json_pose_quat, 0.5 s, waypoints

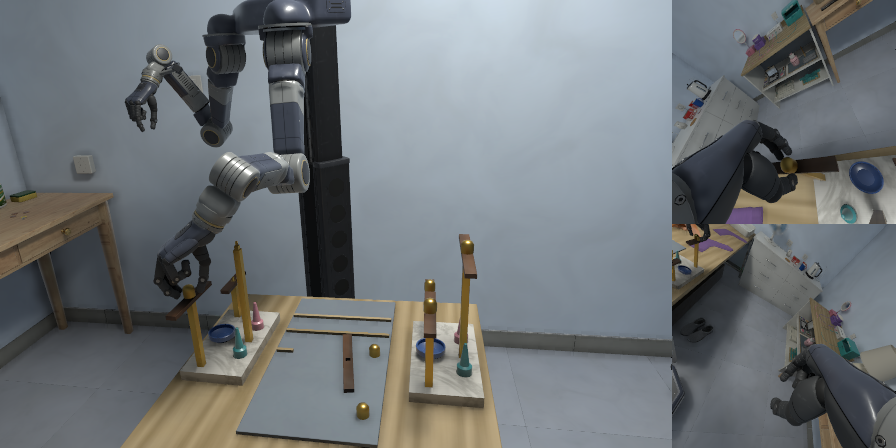R 331 -327 400, -1 -1 -100, 86 50 -1, 15, tips 15 26 124, 15 68 125, 6 43 74, -10 41 66, -21 39 59. L 467 477 195, -1 1 -100, -93 36 1, 27, tips 15 -26 124, 24 -67 125, 6 -68 125, -10 -40 58, -21 -40 53. Base. Camera 651 1322 605, -49 -80 -34, -84 54 -5
{"right": {"position": [0.331, -0.327, 0.400], "rotation": [0.001, -0.498, -0.867, 0.004], "gripper": 0.015, "thumb": [0.015, 0.026, 0.124], "index": [0.015, 0.068, 0.125], "middle": [0.006, 0.043, 0.074], "ring": [-0.010, 0.041, 0.066], "little": [-0.021, 0.039, 0.059]}, "left": {"position": [0.467, 0.477, 0.195], "rotation": [0.002, 0.565, -0.825, -0.004], "gripper": 0.027, "thumb": [0.015, -0.026, 0.124], "index": [0.024, -0.067, 0.125], "middle": [0.006, -0.068, 0.125], "ring": [-0.010, -0.040, 0.058], "little": [-0.021, -0.040, 0.053]}, "base": [0.000, 0.000, 0.000]}

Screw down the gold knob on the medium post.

{"right": {"position": [0.331, -0.328, 0.400], "rotation": [0.002, -0.498, -0.867, 0.004], "middle": [0.006, 0.043, 0.075], "ring": [-0.010, 0.041, 0.065], "little": [-0.022, 0.039, 0.059]}, "left": {"position": [0.468, 0.476, 0.196], "rotation": [0.004, 0.896, -0.444, -0.002], "index": [0.024, -0.068, 0.125], "ring": [-0.010, -0.040, 0.064], "little": [-0.021, -0.039, 0.057]}}
